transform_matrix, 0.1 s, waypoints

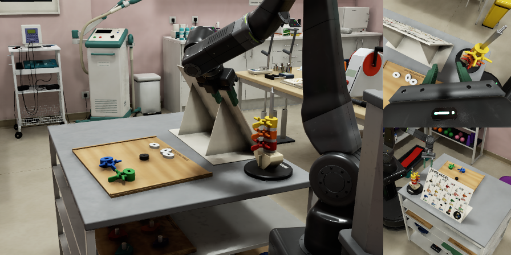R 491 183 225, 45 -41 -79, -68 -74 0, 47. Base. Camera -787 415 528, 95 -9 -29, -10 -100 0
matrix: 0.587 -0.675 0.447 0.491 -0.534 -0.738 -0.413 0.183 0.609 0.003 -0.793 0.225; gripper: 0.047
base: 0.000 0.000 0.000

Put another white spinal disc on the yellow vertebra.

matrix: 0.670 -0.545 0.504 0.513 -0.437 -0.838 -0.325 0.219 0.600 -0.003 -0.800 0.214
